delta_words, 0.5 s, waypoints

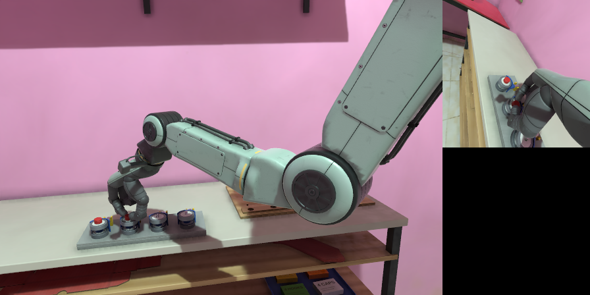R -236 328 666, -2 100 1, -81 -2 59, 5, tips 23 38 128, 24 70 130, 8 53 80, -13 50 72. Base. Camera 378, -1 23 97, 100 4 0

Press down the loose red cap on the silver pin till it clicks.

R down 2 open 2t500499500i500501500m500500500r500500500 B500500500
